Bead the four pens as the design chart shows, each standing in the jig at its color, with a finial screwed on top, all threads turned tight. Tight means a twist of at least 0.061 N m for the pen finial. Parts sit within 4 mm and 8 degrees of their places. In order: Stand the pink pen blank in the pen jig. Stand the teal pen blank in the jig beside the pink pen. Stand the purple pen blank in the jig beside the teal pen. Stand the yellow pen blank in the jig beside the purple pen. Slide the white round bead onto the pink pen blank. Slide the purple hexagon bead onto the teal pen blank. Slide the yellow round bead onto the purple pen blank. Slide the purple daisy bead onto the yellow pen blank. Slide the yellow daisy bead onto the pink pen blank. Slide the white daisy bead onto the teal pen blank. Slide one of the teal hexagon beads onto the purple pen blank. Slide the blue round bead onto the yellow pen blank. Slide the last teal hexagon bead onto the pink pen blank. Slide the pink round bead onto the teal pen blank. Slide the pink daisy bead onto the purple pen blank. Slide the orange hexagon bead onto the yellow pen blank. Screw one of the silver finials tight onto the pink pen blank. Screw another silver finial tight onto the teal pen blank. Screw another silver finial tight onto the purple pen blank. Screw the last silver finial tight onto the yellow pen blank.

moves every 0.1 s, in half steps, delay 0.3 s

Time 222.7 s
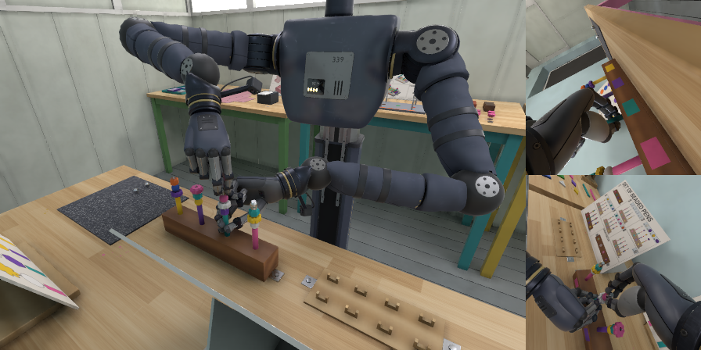C527 R479565366500600493514493401004t514537624i524556626m506554625r490543556l478542551e421503452 L479587364446526420583500444000t515461623i522444625m506448625r490457556l478458551e603575372

R504500502501604494500
R504500502502604493500
R505500504502604493500t504509497m500498498e567484426
R505500504504602495500e577446436
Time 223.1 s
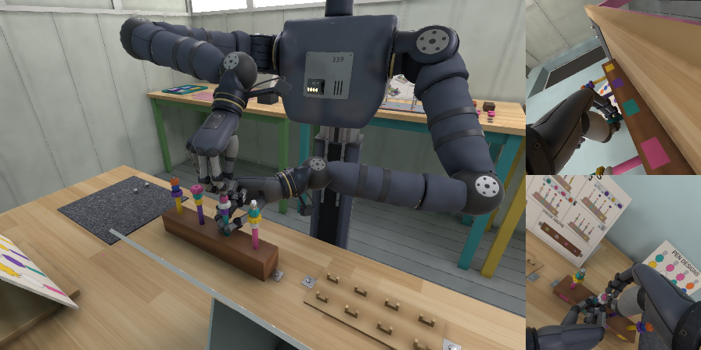C527 R479565366501600493453495412004t514537624i524556625m506554625r490543556l478542551e428503438 L479586364446526420583500444000t515461623i522444625m506448625r490457556l478458551e603575372

R504500502504602495500e582428446
R504498502502604493500e571454458
R502498503502604493500e549494466
R501498502502604493500e538504474
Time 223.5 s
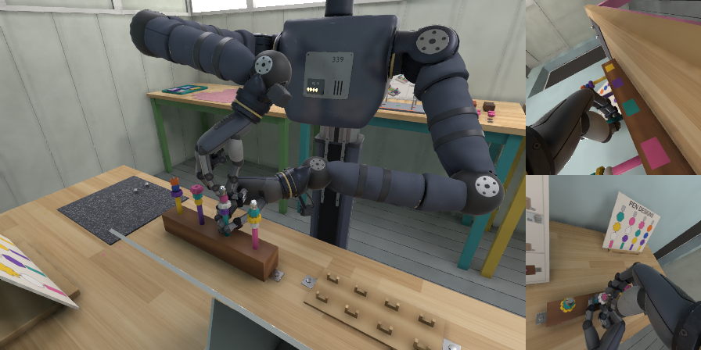C527 R479565366502600493404499472004t514537624i524556625m506554625r490543556l478542551e443499422 L479587364446526420583500444000t515461623i522445625m506448625r490457556l478458551e603575372

R501498502501602492500
R502498503500602493500
R501498502500602493500e498522494 Lt503469484i496523489m498517489
R501498502501602492500
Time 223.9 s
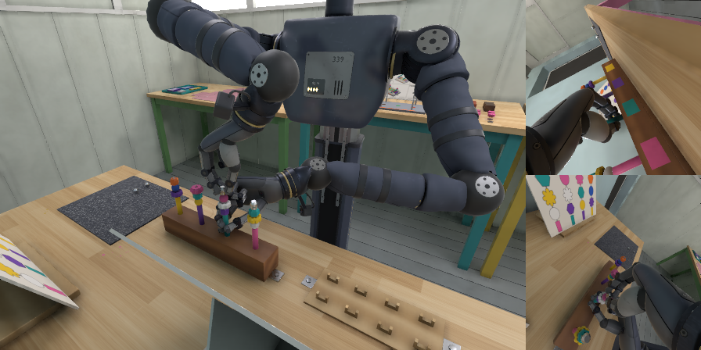C527 R480565366501600494419505558004t515536624i524556625m506554624r490543556l478542551e455493414 L479587364446526420583500444000t515461623i522445625m506448625r490457556l478458551e603575372

R502500503501602492500 Li496521489
R501498504500602493500 Lt503468483i495520490
R500498503500602493500
R501498504500602493500m501499500 Li496521489
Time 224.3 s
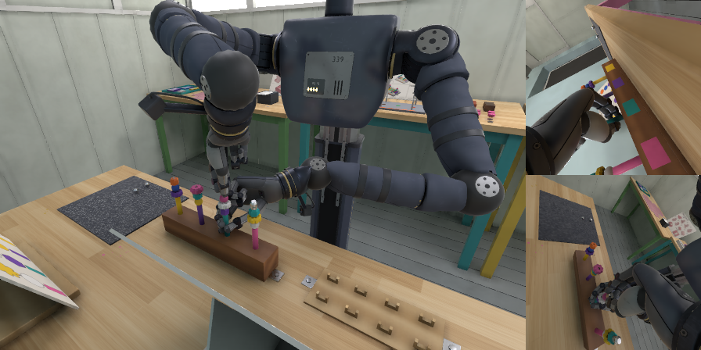C527 R480565365501600493485507599004t515536624i524556625m506554624r490543556l478542551e455499413 L479586364446525420583500444000t515461623i525445626m506449624r490457556l478458551e603575372

R501498504500602493500 Li497523488
R501498504500602493500
R501498504500602493500 Li496521490
R501500504500602493500
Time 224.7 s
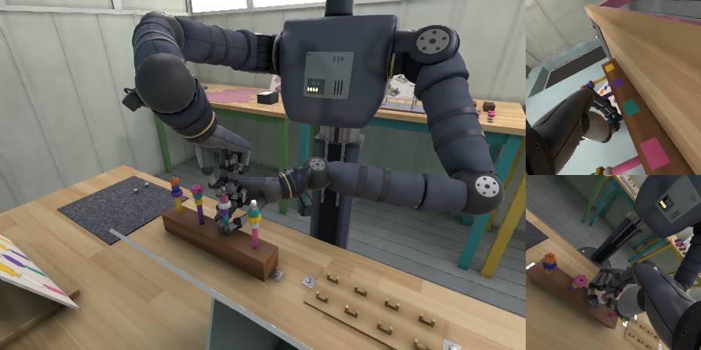C527 R479565365501600493560505580004t515536624i524556625m506554624r490543556l478542551e445502419 L479587364446526420583500444000t514461623i521445625m506449624r490457556l478458551e603575372

R501500504500602493500
R502498506498602494500
R502500506498602494500
R502500506498590494500e500428547
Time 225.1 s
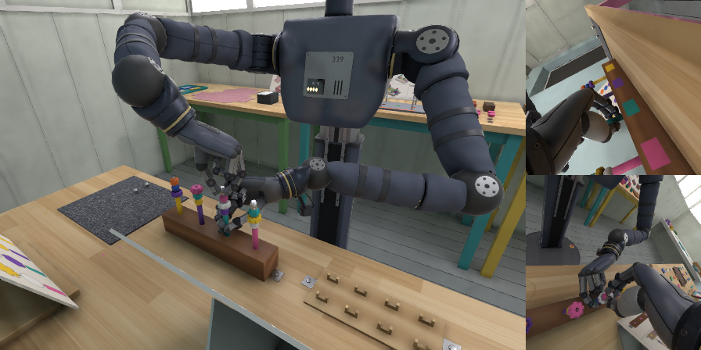C527 R479565365501600493599500514004t515536624i524556625m507554625r490543556l478542551e431501434 L479586364446525420583500444000t514461623i524445625m506449624r490457556l478458551e603575372

R504498505498574494500
R504498505499548498500
R504498505498518501500
hold
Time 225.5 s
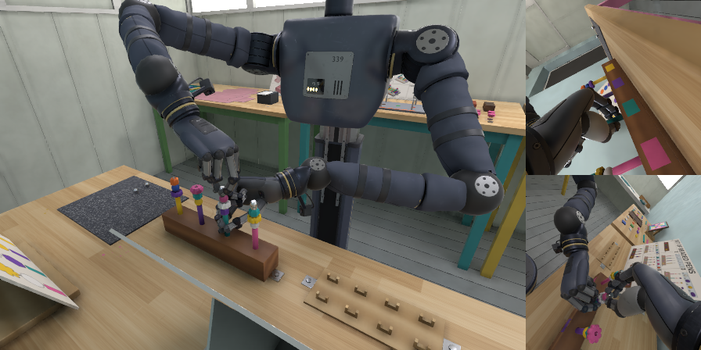C527 R479565365501600494581496442004t515536624i525556625m507555625r490543556l478542551e427490448 L479586364446525420583500444000t514461623i524445625m506449624r490457556l478458551e603575372

hold
R504496505500494500500t502506498i498495498m500499500
R504492505498486501500t501502500i499498500 Lt505468483m499515490
R501492504500468503500t500499500i500501500m500501500
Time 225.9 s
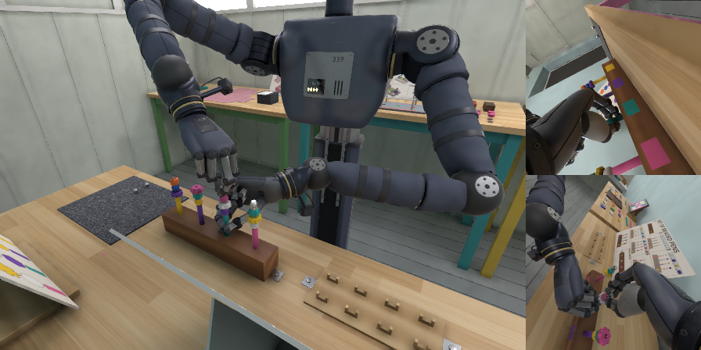C527 R479565365501600493567494426004t515536624i524556625m507555625r490543556l478542551e430481448 L479586364446525420583500444000t514461623i524445625m506449624r490457556l478458551e603575372

R502494503501448504500t500498500i500502500m500502500
R502496503499426506500t500497499i500503499m500503499 Li495521489m500514491
R502498503498408507500t500496500i500504500m500505500
R504498502499400506500t500495500i500507499m500509499r500499502l500498504
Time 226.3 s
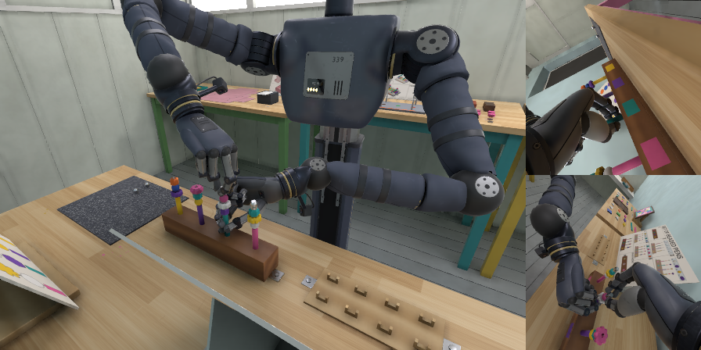C527 R479565366501600493573495432006t515535624i524557626m507555625r490543556l478542551e427487449 L479586364446526420583500444000t514461623i524445625m505449624r490457556l478458551e603575372

R504498502500398507500i500505500m500508500r500498506l500499503
R503498500499398508500m500504500r500499504l501498506
R504498502499398508500r500497504l501499504
R504500502499398508500i499500500m500499500r500498504l501499504
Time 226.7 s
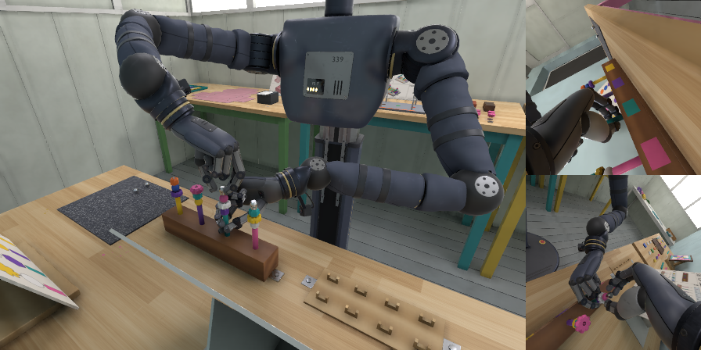C527 R479564366501600492600498495016t515531624i524562626m507562625r490543556l478541552e428500439 L479586364446525420583500444000t514461623i524445625m505449624r490457556l478458551e603575372

R504500502500398510500e568494434
R504498502500398510500
R504496502498398511500r500501501
R504498502498398511500r500501501 Lt505467483i494523489m500515491
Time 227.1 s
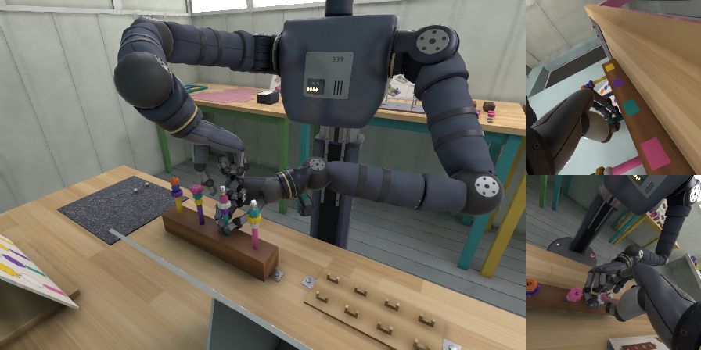C527 R479564365503600492574503567022t515529624i524565625m507566625r490539563l479539558e440504423 L479586364446525420583500444000t514461623i524445625m505449624r490457556l478458551e603575372

R502498503498398511500r500501501
R502498503497398510500r500500501e532460489
R502498503497398510500r500500501e526446498
R501496504500398510500
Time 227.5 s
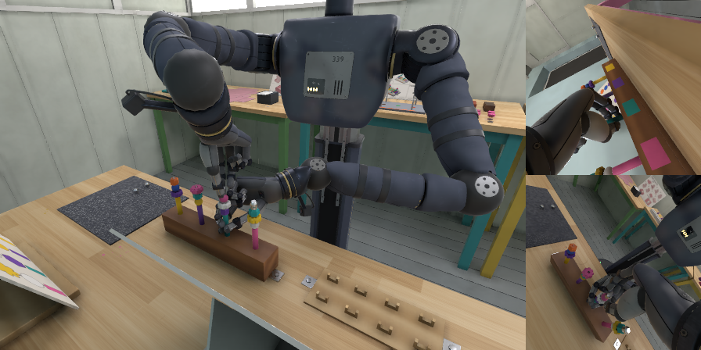C527 R480564365503600493505507600021t515529624i523565625m507565625r490540565l479539559e452502414 L479586364446525420583500444000t514461623i524445625m505449624r490457556l478458551e603575372

R501496504499398508500
R501498504498400507500
R504498505499400508500
R502498503499400508500
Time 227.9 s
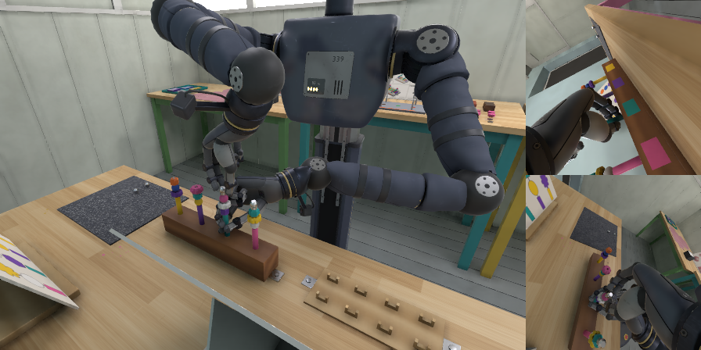C527 R480565366502600494432506574021t515529624i523565625m507565625r490540566l479539559e457493413 L479586364446525420583500444000t514461623i524445626m505449624r490457556l478458551e603575372

R501498504499400508500
R501498504499400506500
R501496504499398506500
R501496504498398507500
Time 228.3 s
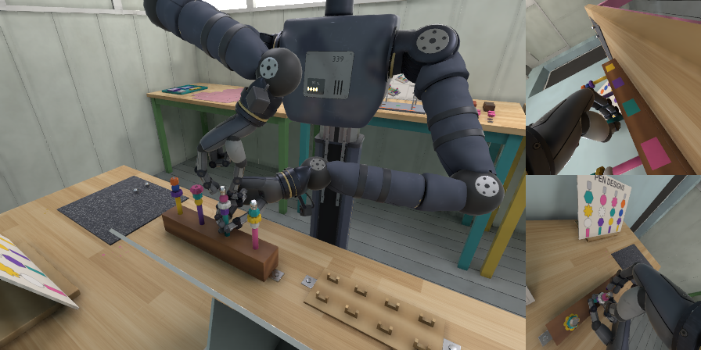C527 R480565366501600494401502514021t515529624i523565625m507565625r490540566l479539559e451487419 L479586364446525420583500444000t514461623i524445626m505449624r490457556l478458551e603575372

R501498504498400507500
R501498504498400507500
R500498503499400506500e450510574
R498498501499408506500 Li494524488
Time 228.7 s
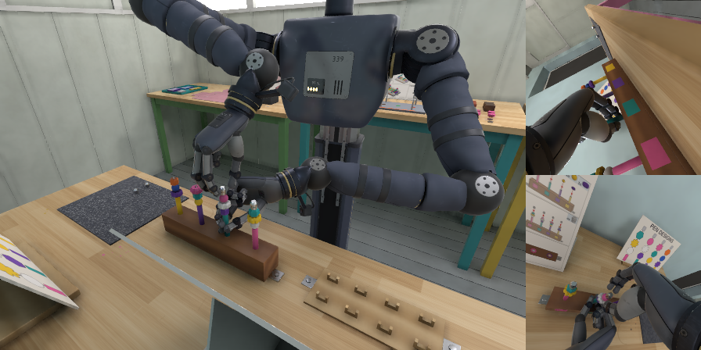C527 R479564366501600494426496432021t515529624i523565625m507565625r490540566l479539559e439485432 L479586364446526420583500444000t514461623i524445626m505449624r490457556l478458551e603575372

R498498501498416504500
R500498503500426503500
R500496500500440503500
R499496498498454501500
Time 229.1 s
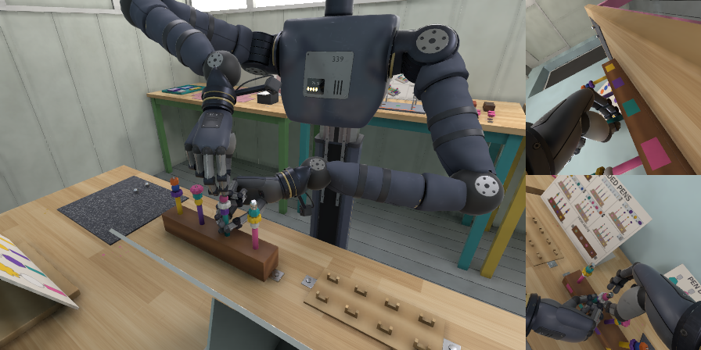C527 R479565366500600494485494401021t515529624i523565625m507565625r490540566l479539559e428486447 L479586364446525420583500444000t514461623i524445626m505449624r490457556l478458551e603575372

R499498498498474501500
hold
hold
Ri500499500
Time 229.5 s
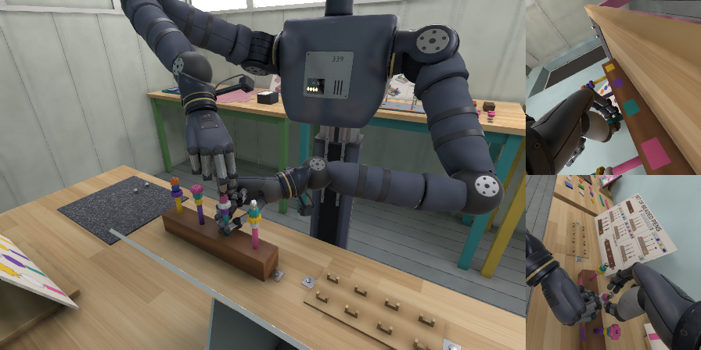C527 R479564366500600494537494407021t515529624i523565625m507565625r490540566l479539559e427485451 L479586364446526420583500444000t514461623i524445626m505449624r490457556l478458551e603575372

R502498503500504500500t500504501i500495500m500496501e497506502
R504498502499506498500e494512502
R504498502499506498500t500504500i500495500m500495500e496508501
Rt500506500i500494500m500494500
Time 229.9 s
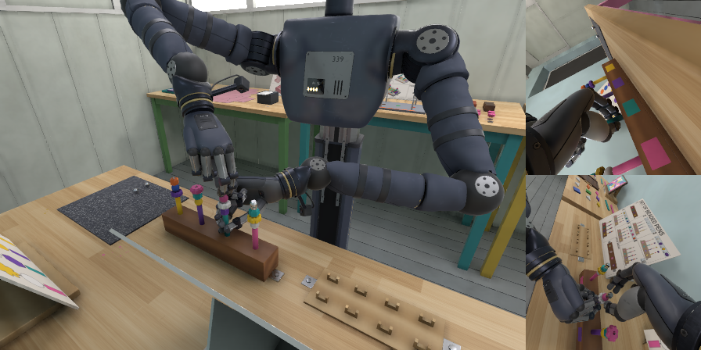C527 R479565366500600493543494410021t515529624i523565625m507565625r490540566l479539559e427485451 L479586364446526420583500444000t514461623i524445626m505449624r490457556l478458551e603575372

Rt500506500i500495500m500494500
Rt500505500i500494500m500494500
Rt500503499i500498499m499498499
R502500503500504500500t501508497i499496498m499496497r500500499l500500499 Lt505467483i494524487m499514492
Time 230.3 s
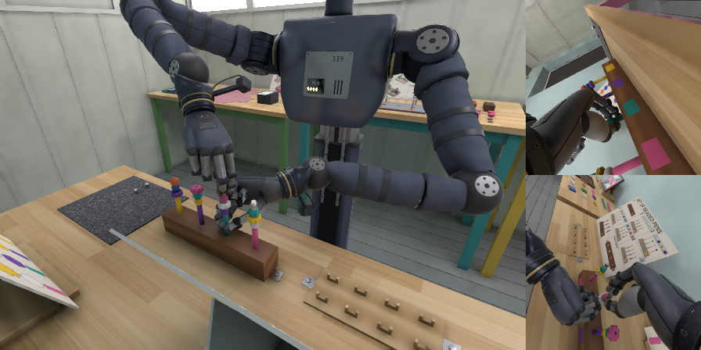C527 R479565366501600493540493409010t515534625i524559626m507559625r490540566l479539559e426486452 L479586364446526420583500444000t514461623i524445626m505449624r490457556l478458551e603575372

R501500504502524499500t501513495i499495497m499494496r500500497l500500497e497510500
R504500505502548499500t501514495i498494498l501500497e495520494
R505500504500570497500t501508497i499495498m500496498r500500497e491546482 Lm498516490
R504498502499588496500t501508497m500495498r500500497l501501497e497550465
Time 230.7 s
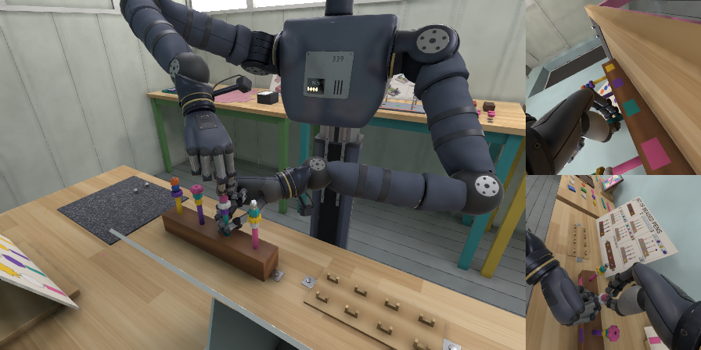C527 R479565366501600493539493408006t515536625i524556626m506557626r490540566l479539559e426486452 L479586364446526420583500444000t514461623i524445626m506449625r490457556l478458551e603575372

R502498503500598493500t502510497i499494498m500494498
R504498502500602493500t502512496m500494497r500500497l500500498 Lm499513492
R504498502501604494500i498493497r500500497l500500498
R504498502501606494500e567484416
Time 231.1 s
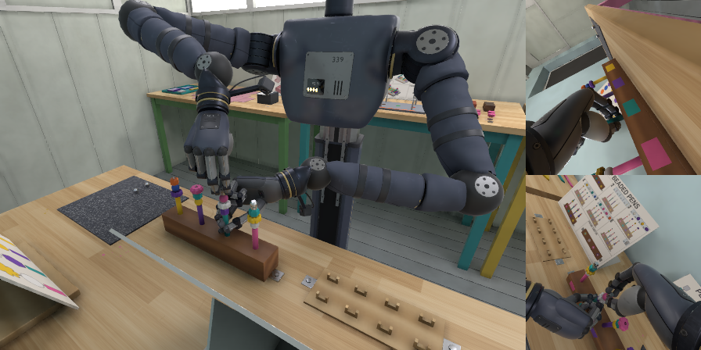C527 R479565366501600493489494401004t515537624i524556625m506557625r490540562l479539556e425494447 L479586364446525420583500444000t515461623i524446626m505450624r490457556l478458551e603575372

R504498502502606493500i498493498r500501498l500501498 Lm498515491
R504496502502604493500e564500432
R504498502502604493500e570480443
R504498502501604494500r499501499l500501499e570472453 Lm500513492
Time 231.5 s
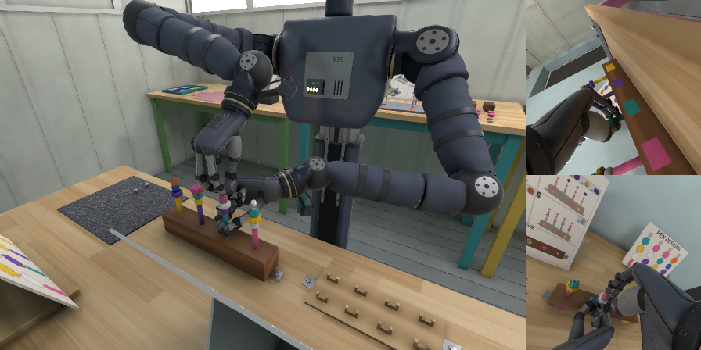C527 R479565366501600493428496431004t515537624i524556625m506556625r491540559l479540553e436494430 L479586364446525420583500444000t515461623i524446626m507450625r490457556l478458551e603575372

R502496503501604494500
R502496503502604493500
R502498503502604493500i498493497r500502499l500501500e525522477 Lm501512493
R502498503500602493500
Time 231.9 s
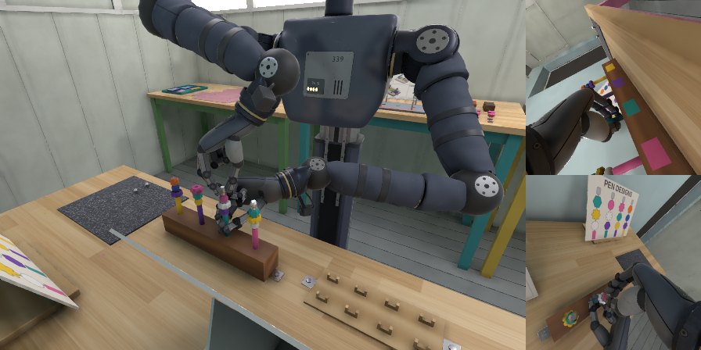C527 R480565366501600493401502514004t515537624i524556626m506557625r490541557l479541551e451491418 L479586364446525420583500444000t515461623i524446626m505451625r490457556l478458551e603575372

R502498503500602493500e502520493
R502498503501604492500
R502496503501604492500
R502496503500602493500
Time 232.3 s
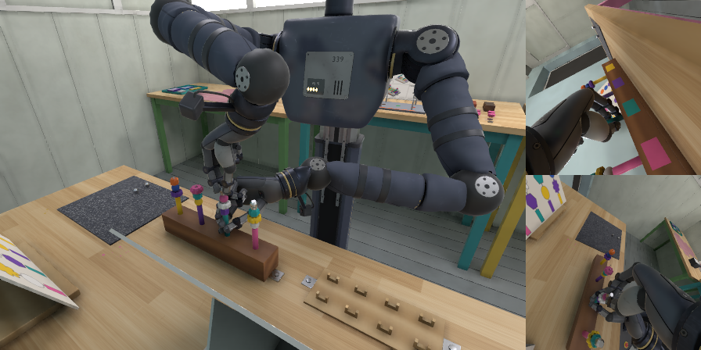C527 R480565365501600493434505575004t515537624i524556625m506557625r490542556l478542551e456496413 L479586364446525420583500444000t515461623i524446626m504451625r490457556l478458551e603575372

R502498506500602493500 Li493525486m501510493
R502498506500604493500t501510497i498494498m500496499
R501496504500604493500t501511496e439496553 Lt504467483m499512492
R501496504500604493500t501512496i498493497m500495498 Li493524487m496514490
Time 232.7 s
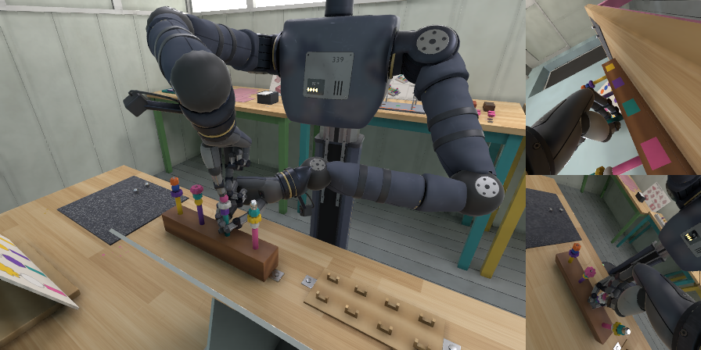C527 R479565365501600493518506598004t515537624i524556625m506556625r490543556l478542551e452501414 L479586364446525420583500444000t515461623i524446626m504451625r490457556l478458551e603575372

R501498504500604493500
R501498504498604491500t502512496
R501496504498604491500 Lm498513492
R501496504500604493500e462464576
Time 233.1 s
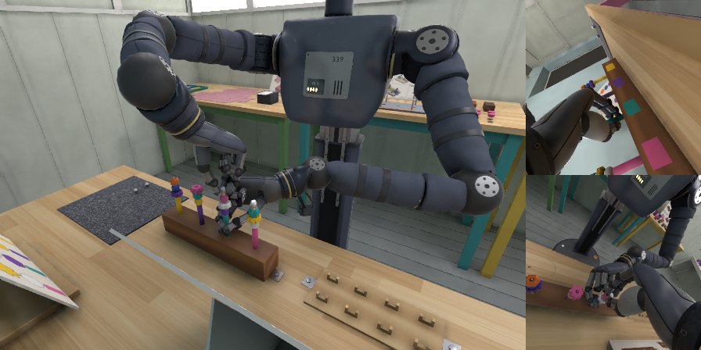C527 R479565365500600493584503555004t515537624i524556625m506557625r490543556l478542551e439501425 L479586363446525420583500444000t515461623i524446625m508451624r490457556l478458551e603575372

R502496503500604493500
R505496504500602493500
R505496504498590494500
R505496504499570496500 Lm499512493
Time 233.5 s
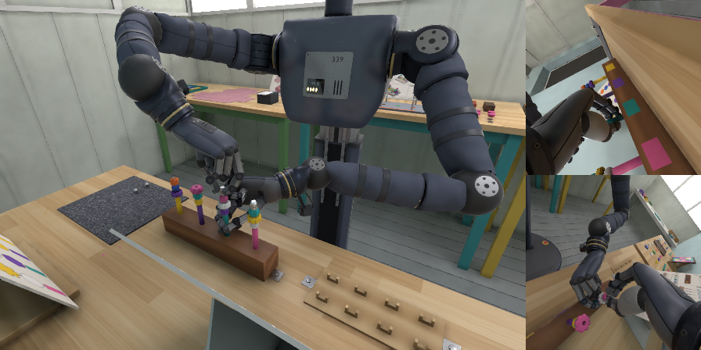C527 R479565366501600494598498478004t515537624i524556625m507556625r490543556l478542551e428496442 L479586364446525420583500444000t515461623i525446625m506451624r490457556l478458551e603575372

R504496502500542497500
R501496502500516500500
hold
R502496503
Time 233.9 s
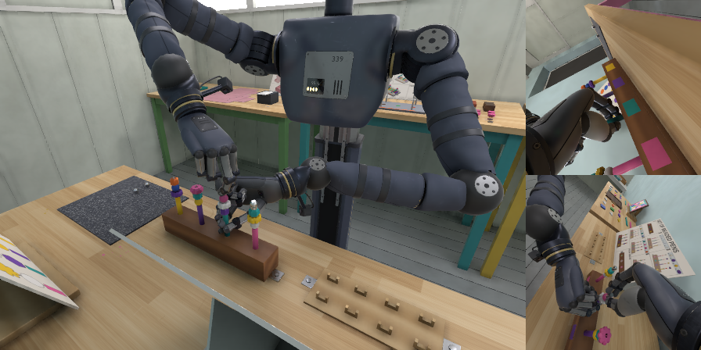C527 R479565366501600493562494422004t515537624i524556625m507557625r490543556l478542551e433477448 L479586364446525420583500444000t515461623i525446625m506451624r490457556l478458551e603575372

Rt502510497i499494498m499495498
R504496502498496501500t501504499i499497499m500498499
R502496503498488501500t500499500i500501500m500501500
R502496503500472503500t500498500i500502500m501502500
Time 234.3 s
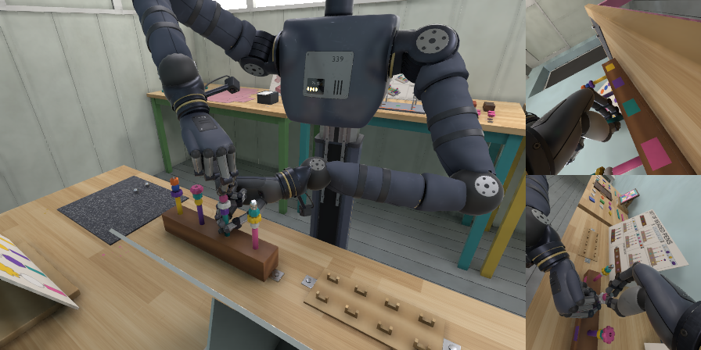C527 R479565366501600493556494418004t515537624i524556625m507557625r490543556l478542551e436472447 L479586364446525420583500444000t514461623i525446625m505451625r490457556l478458551e603575372

R501496502500452503500t500497500i500503500m500503500
R501498502499428506500t500497500i500504500m500504500
R501500502500408507500t500494500i500506500m500506500r500499504l500498503
R503500500500398507500t500496500i500505500l500499503 Lt505467483i493525486m500511493
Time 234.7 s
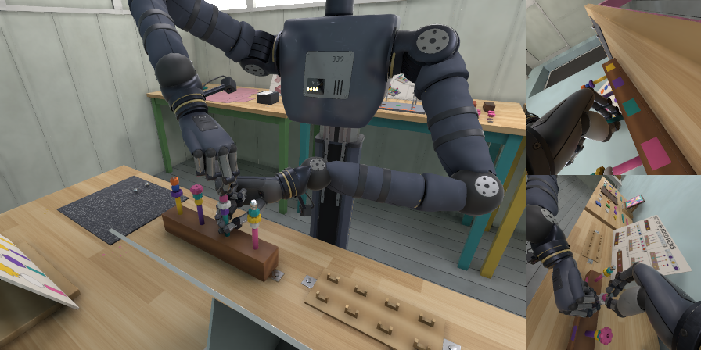C527 R479565366501600493565494424008t515535624i524557625m507558625r490543556l478542551e432478448 L479586364446525420583500444000t515461623i525446625m505451625r490457556l478458551e603575372

R504498499499396506500m500503500r500498507l501498505e529542431
R506498501499396506500l500500503
R506498501499396508500i500501500r500501503l500500503
R506498501499396508500r500500502l500500502
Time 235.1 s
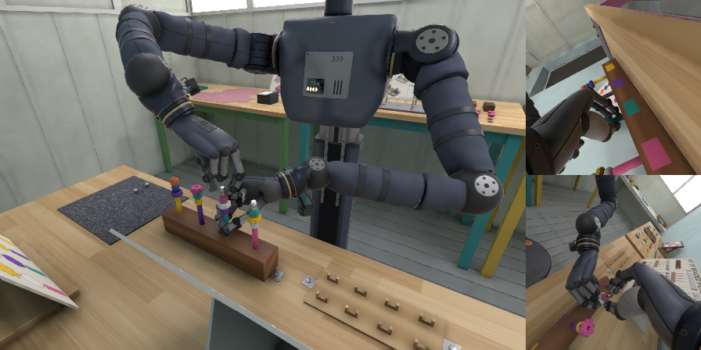C527 R479565366500600493595498470018t515530624i524562625m507563625r490542558l478541552e427498442 L479586364446525420583500444000t514461623i525446625m505451625r490457556l478458551e603575372

R507498502500396510500r500500502
R507498502500396510500l500500501
R504498502500396510500r500499501l500500501e566486448
R504498502498396511500
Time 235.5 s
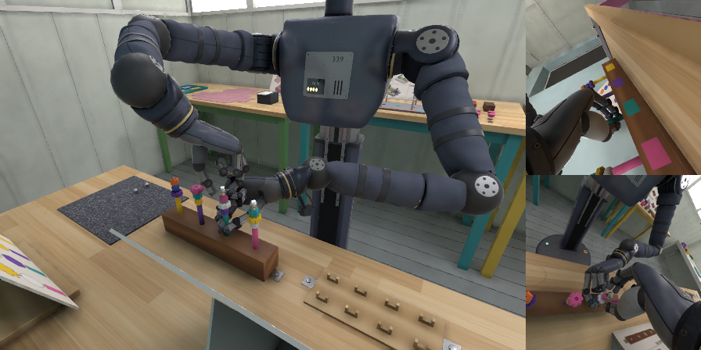C527 R479565365502600492583502556021t515529624i524565625m507565625r490541564l478540557e438503426 L479586364446525420583500444000t515461623i524446625m507451625r490457556l478458551e603575372

R505498504498394511500
R505498504498394511500l501499501
R504498502498396511500
R502498503498396511500
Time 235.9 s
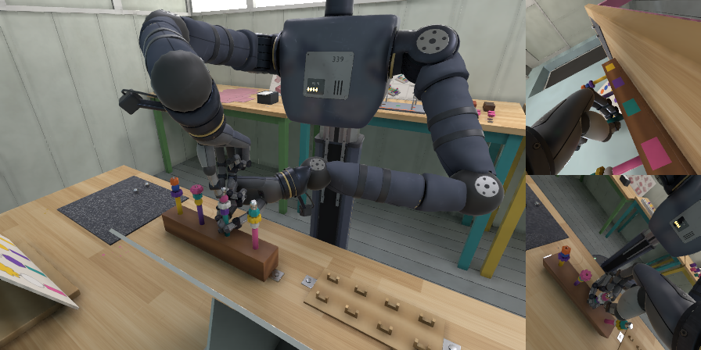C527 R479565365503600493518506598021t515529624i524565625m507565625r490540566l478540558e451501415 L479586364446525420583500444000t515461623i524446625m507451625r490457556l478458551e603575372

R504496505497396510500
R504496505499396508500e492462519
R504498505499398508500
R501498504499398508500
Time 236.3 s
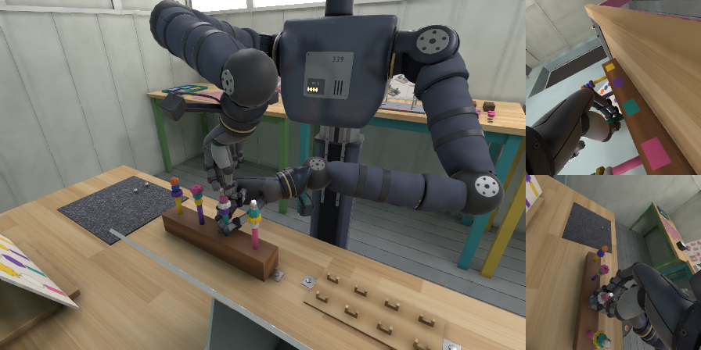C527 R480565365502600494449506586021t515529624i524565625m507565625r490540566l479539559e456497413 L479586364446525420583500444000t515461623i524446625m507451625r490457556l478458551e603575372

R501496504499396508500
R502498506500398507500
R502498506499398506500e449480555
R501496504498396507500
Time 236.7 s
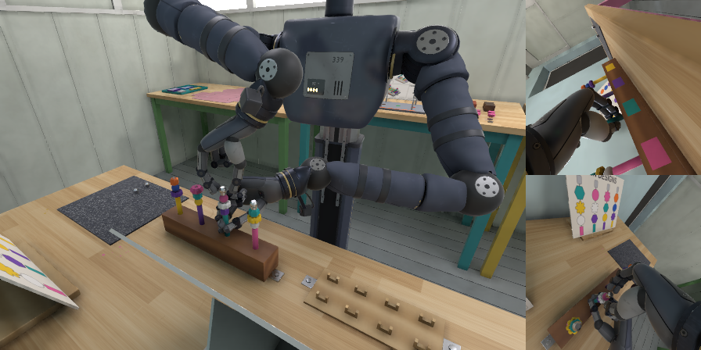C527 R480565365501600493401502513021t515529624i524565625m507565625r490540566l479539559e452489418 L479586364446525420583500444000t515461623i524446625m507451625r490457556l478458551e603575372

R501498504498396507500
R501498504499398506500
R500498503499398506500e447506579
R500498503498404507500
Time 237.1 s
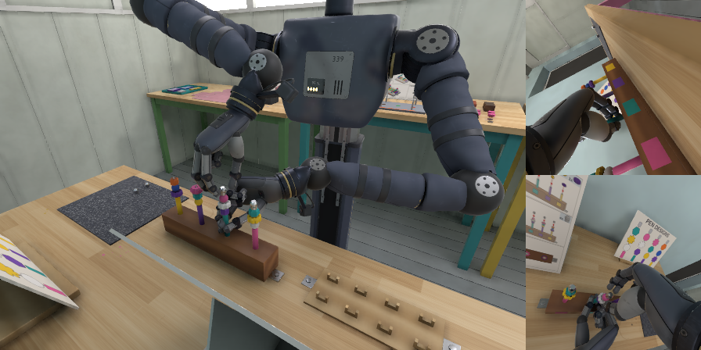C527 R480565366501600494422496438021t515529624i524565625m507565625r490540566l479539559e440485430 L479586364446525420583500444000t515461623i524446625m507451625r490457556l478458551e603575372

R501498502499410506500
R498498501500420503500e489486536
R499496498498436501500
R499496498497450502500
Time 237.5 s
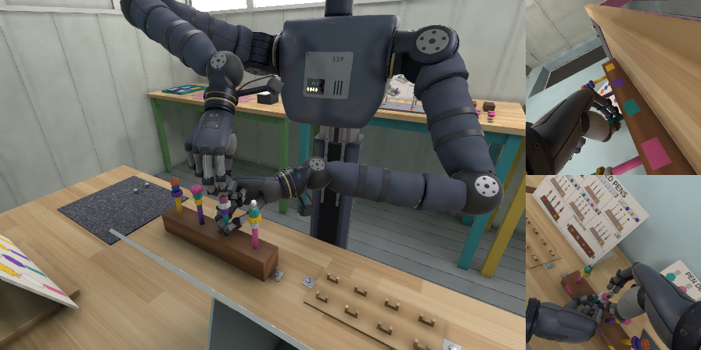C527 R479565366500600494479494402021t515529624i524565625m507565625r490540566l479539559e429487446 L479586364446525420583500444000t515461623i524446625m507451625r490457556l478458551e603575372

R500496500498470501500
hold
hold
hold
